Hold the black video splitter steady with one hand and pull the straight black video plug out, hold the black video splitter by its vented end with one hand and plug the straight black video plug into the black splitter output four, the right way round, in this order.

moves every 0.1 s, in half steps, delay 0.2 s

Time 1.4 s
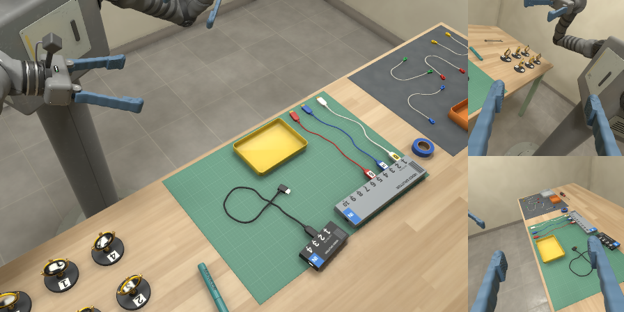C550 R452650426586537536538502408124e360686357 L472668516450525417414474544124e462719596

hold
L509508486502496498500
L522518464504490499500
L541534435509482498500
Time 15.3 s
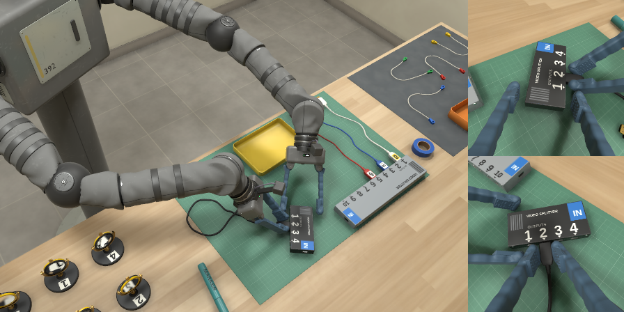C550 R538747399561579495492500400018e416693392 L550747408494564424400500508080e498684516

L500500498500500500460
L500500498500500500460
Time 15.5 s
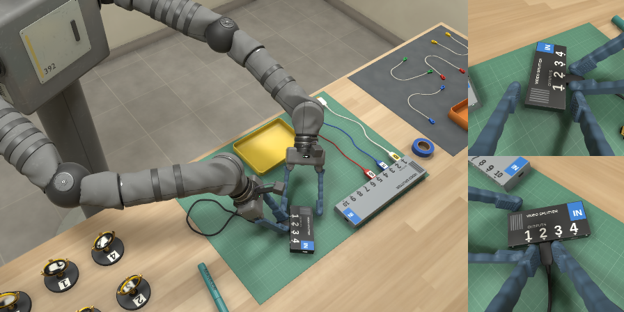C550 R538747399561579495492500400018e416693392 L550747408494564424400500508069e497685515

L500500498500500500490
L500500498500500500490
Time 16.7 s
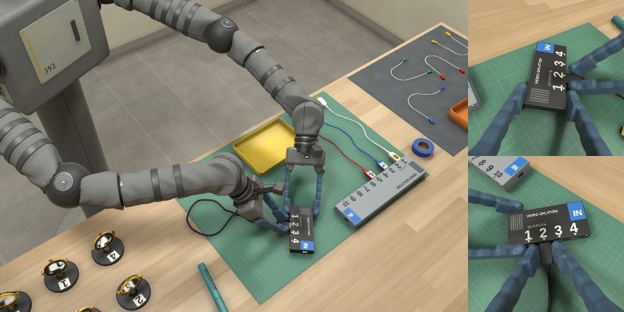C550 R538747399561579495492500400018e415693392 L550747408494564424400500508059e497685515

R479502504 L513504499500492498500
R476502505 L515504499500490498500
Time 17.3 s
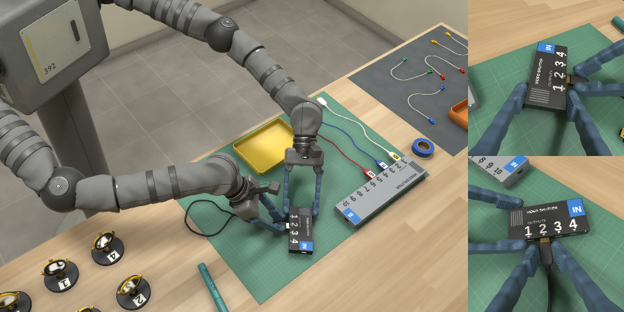C550 R535748399561579495492500400018e413694389 L551747408496564423400501505059e497685516

R491500496
hold
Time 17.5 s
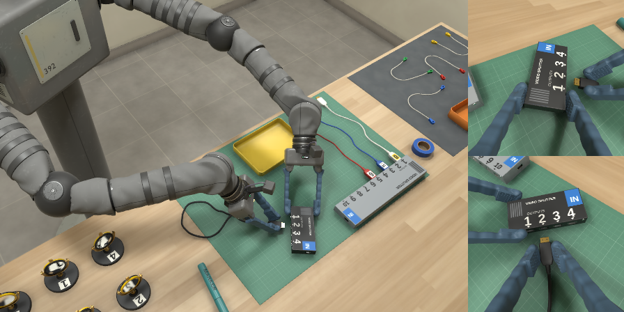C550 R532747399561579495492500400018e410695387 L551747408498564423400501504059e498685517

hold
hold
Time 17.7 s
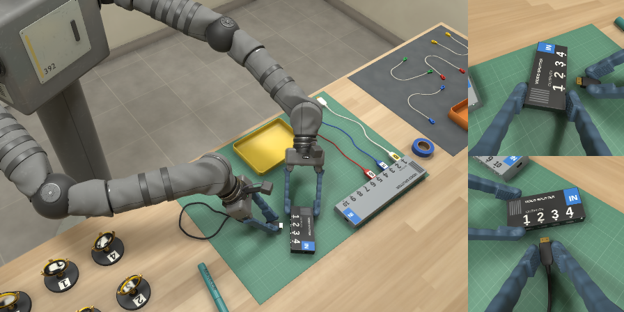C550 R531747399561579495492500400018e410695386 L551747408496564423400501506059e497685516

hold
R495498485500496500500 L494500507500496500500
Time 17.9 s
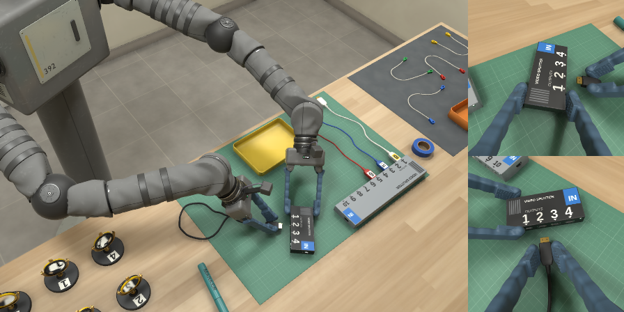C550 R531747399561579495492500400018e409695386 L551747408495564423400501506059e497685516

R492496472500490500500 L491500514500492500500
R495494456500484500500 L485500523500486500500
R500496451502482500500 L482500527500484500500
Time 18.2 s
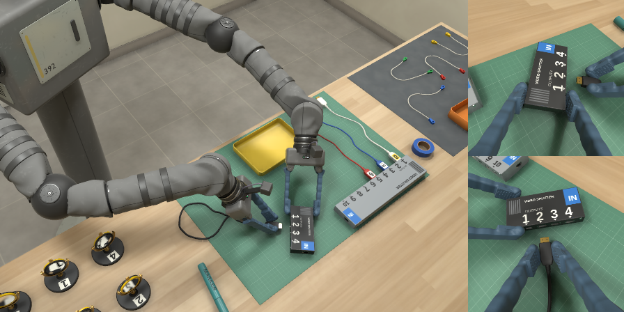C550 R531747399561579495492500400018e409695385 L551747408496564423400501506059e497685516

R511500459502484500500 L482500525500484502500
R516504473500486500500 L483500521500488502500
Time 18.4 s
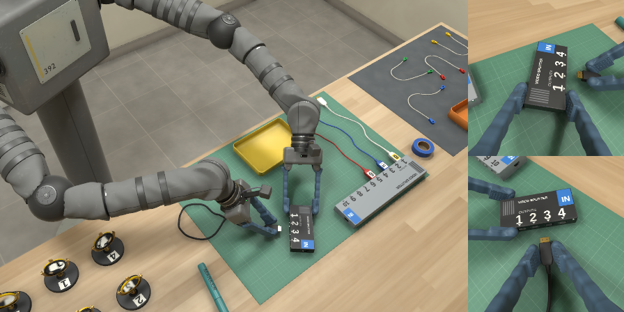C550 R530747396561579497495500400018e408694384 L550747409498564423400501504059e499684521

hold
R509502496
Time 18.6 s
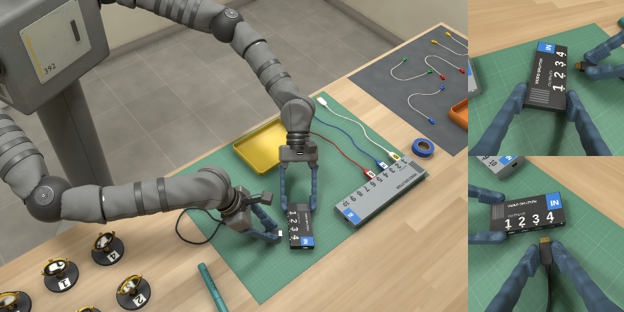C550 R531747392561579501501501400018e408693383 L549747411502564423400501498059e501683527

hold
hold
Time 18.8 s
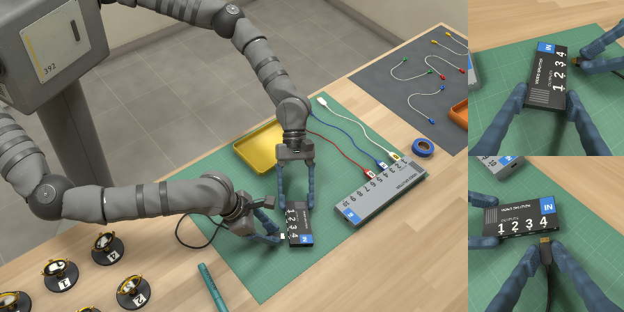C550 R532747390561579503504500400018e409693384 L547747412504564423400500495059e502683530

hold
hold
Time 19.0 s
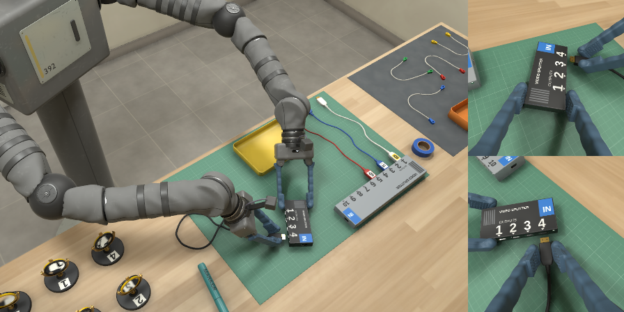C550 R533747390561579503505500400018e409693384 L547747413504564423400500495059e502682531

hold
R506500501
R510500502
R512500501
R510500500 L498502500
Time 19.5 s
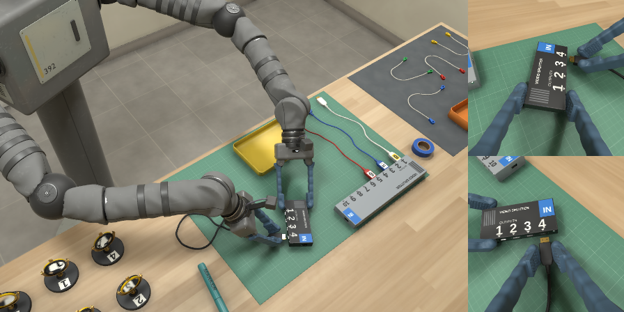C550 R533747390561579503505500400018e409693385 L547747413504564424400500495059e502682531

R511500498 L496502499500502500500
R510500500 L494502499500504500500
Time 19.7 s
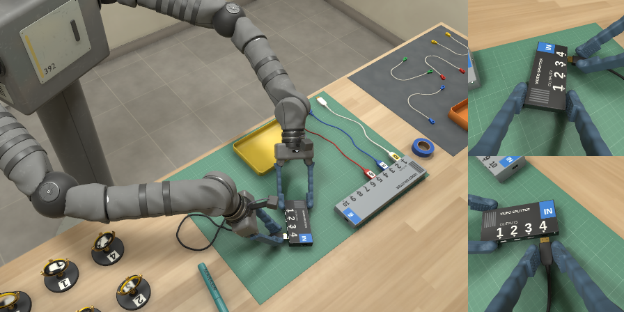C550 R534747391561579503505500400018e411693385 L547747413504564424400500495059e502682531

R510498500 L492502500500508502500
R512498501 L488502499499512504500
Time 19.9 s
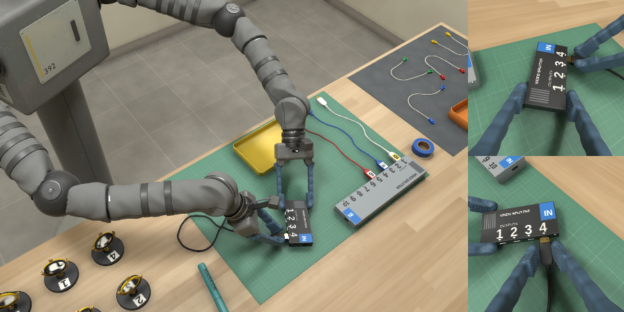C550 R534747391561579503505500400018e411692386 L547747413504564424400500495059e502682531

R512498501500498498500 L484504499499518504500
R514498501 L480504498501522504500
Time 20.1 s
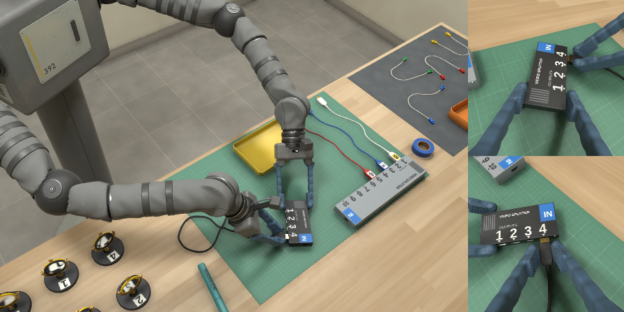C550 R535747390561579503505500400018e412692387 L547747413504564423400500495059e502683531

R512498503500498498500 L478506497501524504500
R512498503 L478506497501526504500
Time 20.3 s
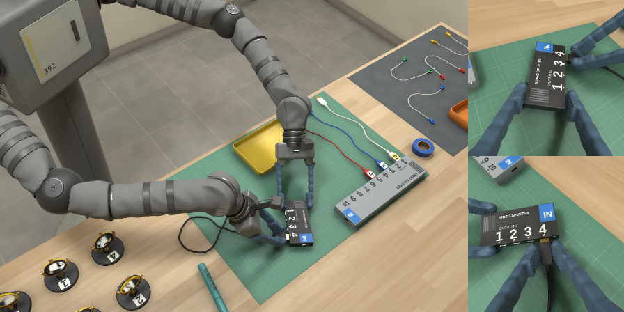C550 R535747390561579503505500400018e412692387 L547747413502564423400500497059e501683530

R512496503 L478506497501526504500
R514496503 L476508497501524504500
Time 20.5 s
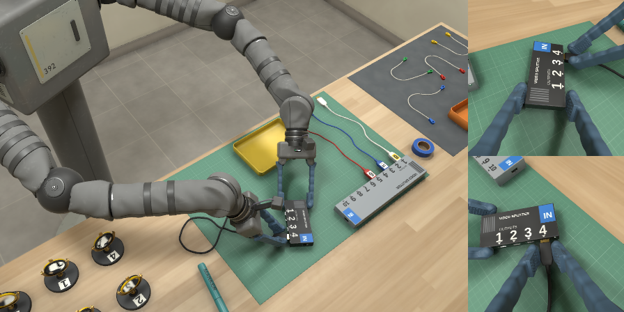C550 R536747390561579504505501400018e413692388 L547747413498564423400499501060e501684529

L476508497501522504500
R516496503 L477508495501520504500
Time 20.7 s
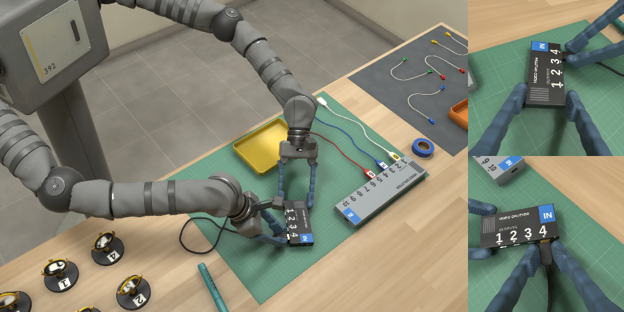C550 R536747390560580504505501400018e413691388 L547747414494564423400498506060e500685527

R516496503 L477508495
R518496504 L477508495502516502500
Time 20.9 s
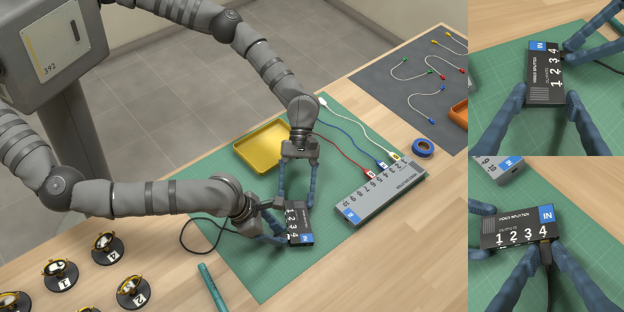C550 R536747390560580504505501400018e414691388 L547747414492564423400497509061e500685526

L477508493
hold
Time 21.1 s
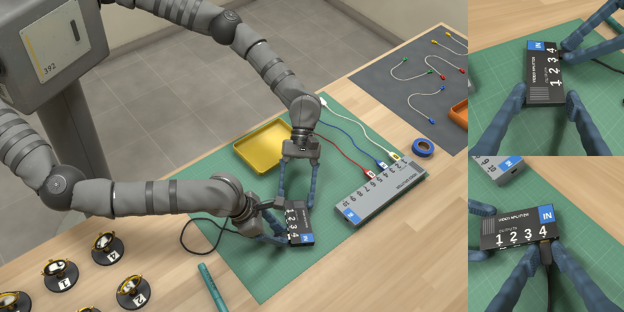C550 R537747390560580504505501400018e414691389 L547747414490563423401497511062e500685525

hold
hold
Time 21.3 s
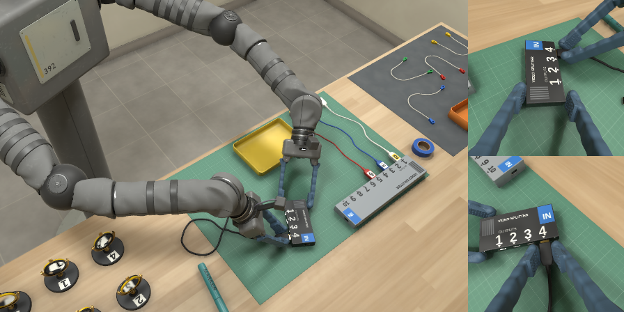C550 R537747390560580504506500400018e414691389 L547747414489563423401497512062e500685524

R509498504500496498500 L483506494502506502500
R505500503501492496500 L489506496500500502500
R504500501501490496500 L494504499500496500500
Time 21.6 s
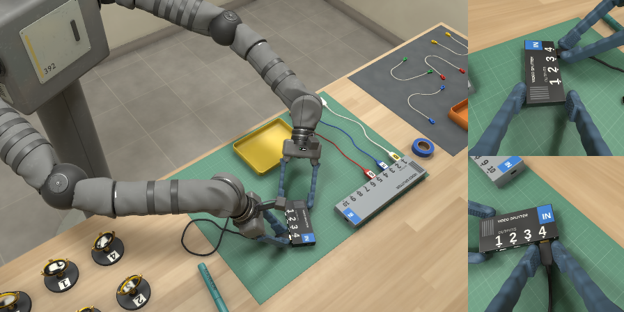C550 R537747390560580504505500400018e415691389 L547747414489563424401497512062e500685524

R500502500501488496500 L498502500500494500514
R498502500 L500502500500494500500
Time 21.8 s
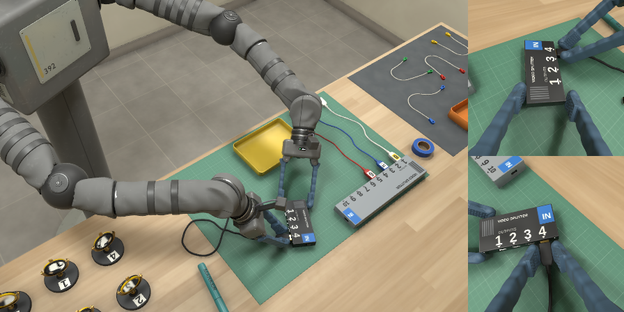C550 R537747390560580504506500400018e415691389 L547747414489563423401497511062e500685525

hold
hold
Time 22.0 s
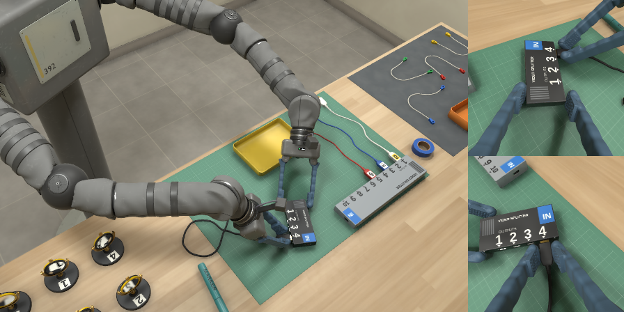C550 R538747389561579506510501400018e415691389 L547747414491563423400497509062e500685526

L502500500502500500500
L501498496510494500500
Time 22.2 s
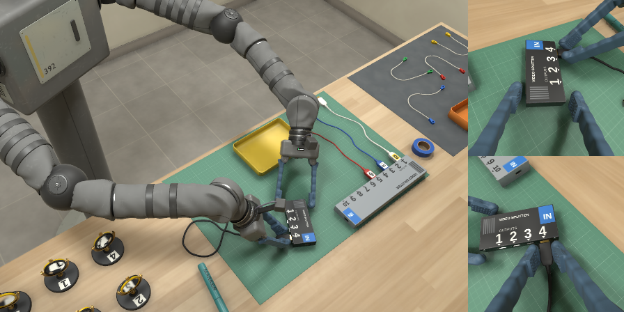C550 R538747389561579508512500401018e414691389 L547747414492563423400497508076e500685527

L500498492521486498500
L501500488529480496500
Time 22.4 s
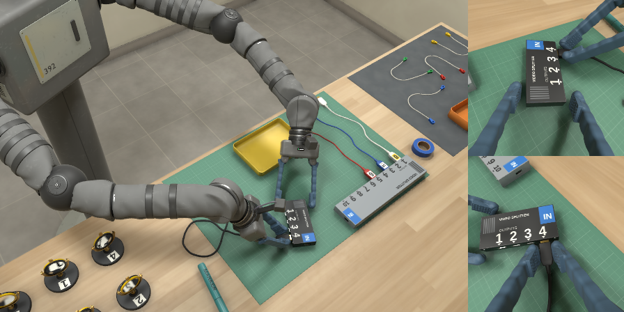C550 R537747389562578508512500401018e414691389 L547747414492563423400497507076e500685527

L501500486533478497500
L503502486533478497500
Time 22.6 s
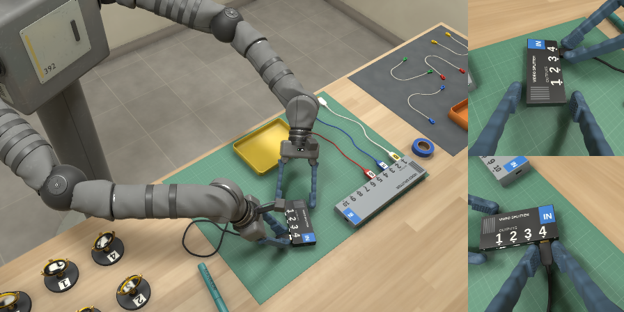C550 R537747389562578508512500401018e414691389 L547747414493565425400497506076e501683526

L504502489531480497500
L504502491523486497500
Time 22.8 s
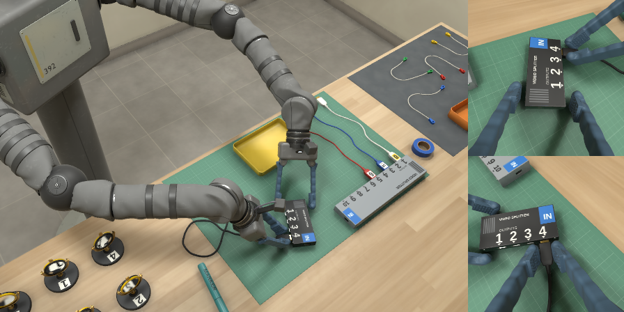C550 R537747389562578508512501401018e414691389 L547747413499573431400497499076e501679524

hold
hold
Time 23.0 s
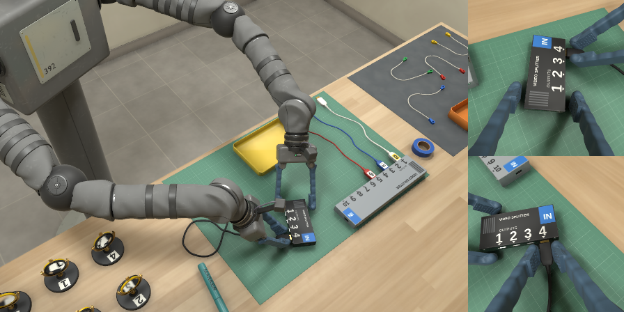C550 R537747389562578508512501401018e414691389 L547748412503578438400498493076e501675520

L500500500502498498460
L498500500500498500460
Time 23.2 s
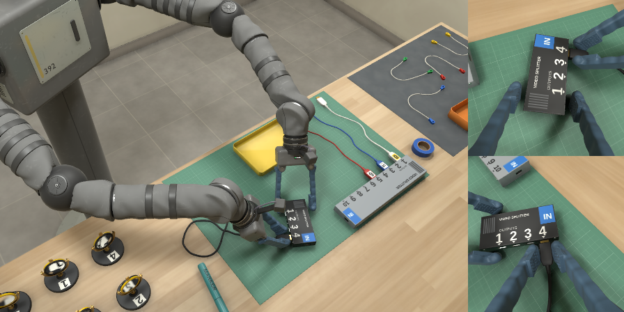C550 R537747389562578508512501401018e414691389 L547748411505581442401499490076e500672517

L498500500500500500460
L500500500500500500500
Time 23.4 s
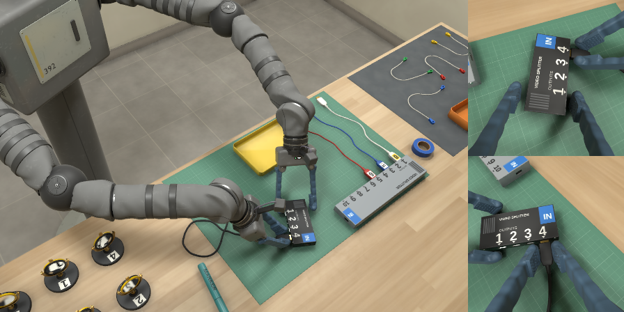C550 R537747389562578508512501401018e414691389 L547748411506582443401500489076e500672516

L500500500
hold
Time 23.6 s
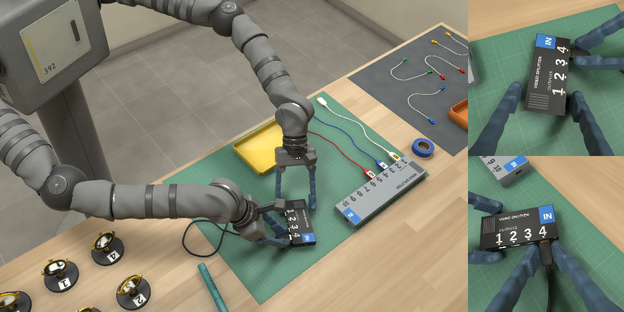C550 R537747389562578508512501401018e414691389 L547748411506582443401500489076e500672517

hold
L500500500500500500460
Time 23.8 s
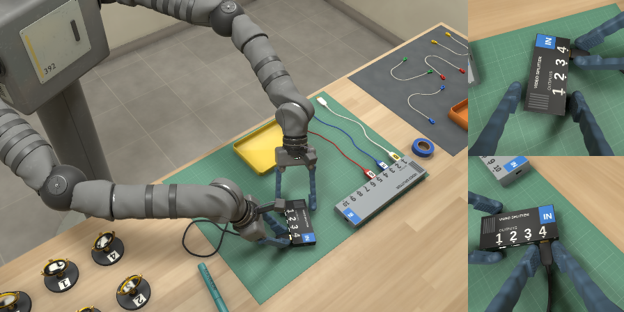C550 R537747389562578508512501401018e414691389 L547748411506582443401500489075e500672517

L500500500500500500490
L500500500500500500490
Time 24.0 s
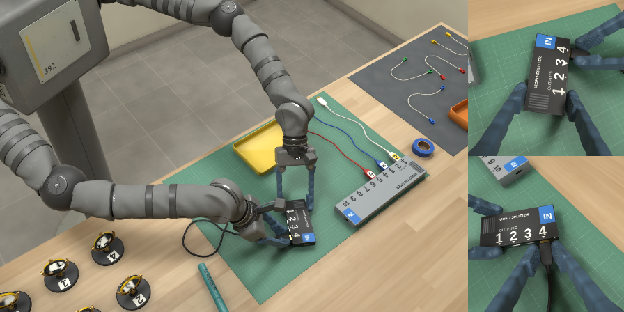C550 R537747389562578508512501401018e414691389 L547748411506582443401500489059e500672517

L500500500500500500490
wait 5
R500500500 L498500500500502500500
L496502499500504500500
R503500503500498502500 L492502498500508502500
L488502497500510502500
R507498504 L484504497501516504500
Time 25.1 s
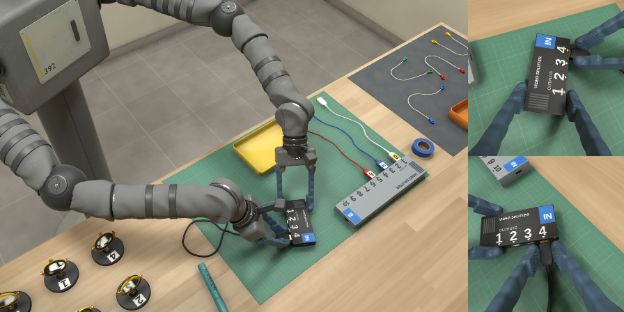C550 R537747389562578508512501401018e414691389 L547748411506582443401500489059e500672517

L482504496501520504500
R509498504 L480504496501522504500
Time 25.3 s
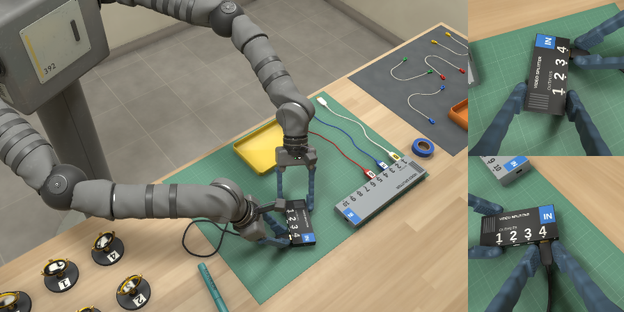C550 R537747390561579508512501401018e414691389 L547748411506582442400500490059e500672516

R511498504 L478506495499522504500
L478506497499522504500
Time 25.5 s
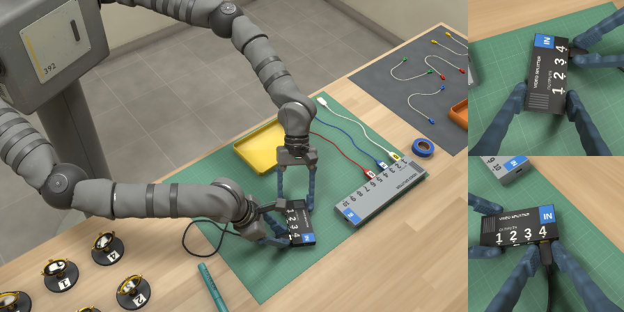C550 R537747389560579508512501401018e415691389 L547748411503582442400499493059e500673516

R513498505
R513498505 L478506497502518502500
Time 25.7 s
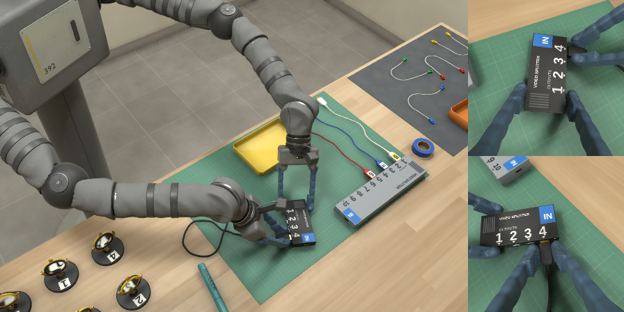C550 R537747390560579508512501401018e415690389 L547748412501581442400498496060e500674515

R513498505 L478506497502518502500
R515498505498498498500
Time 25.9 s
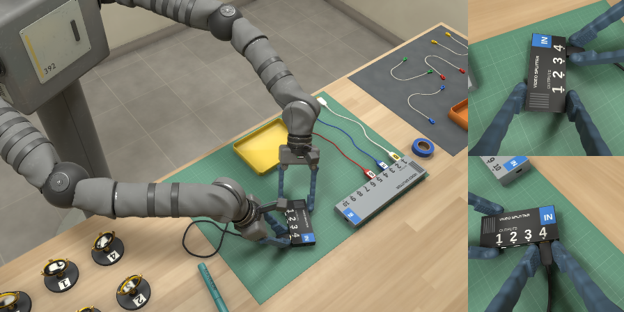C550 R538747390560580508512501401018e415690390 L547747412499581441400498498060e499674515

R517496506
hold
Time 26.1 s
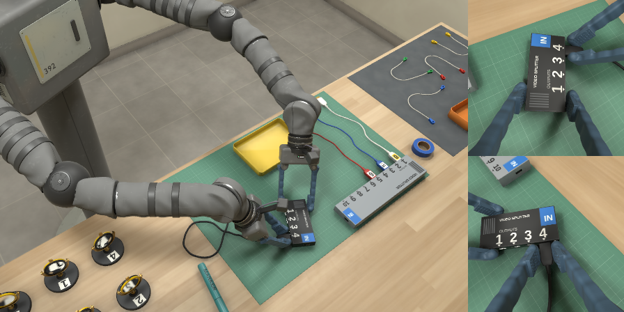C550 R538747390560580508512501401018e416690390 L547747412499581441400498500060e499674514

L478506495502512502500
R513496505501498496500
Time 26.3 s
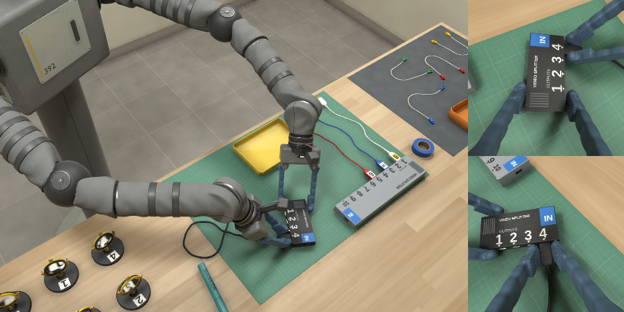C550 R538747390560580508513501401018e416690391 L547747412498581442400498501061e499674514

hold
R513496505
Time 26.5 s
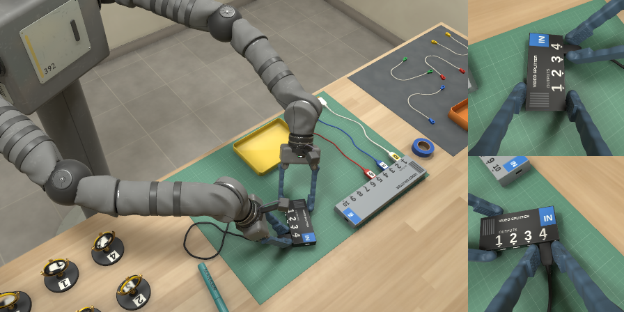C550 R539747390560580508513500401018e417690391 L547747412498581442400498501061e499674514

hold
L479506493
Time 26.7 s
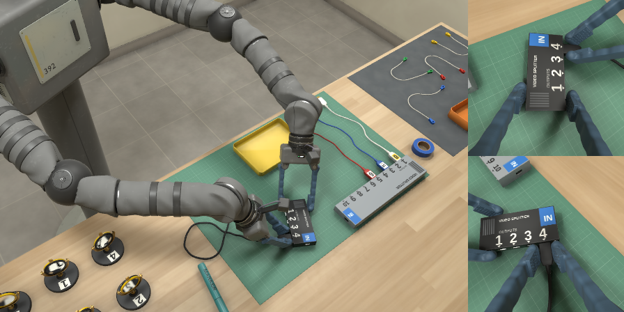C550 R539747390560580508513500401018e417690391 L547747412498581442400498501061e499674514

R509498504 L485506495502506502500
R505498503 L493504496502500500500
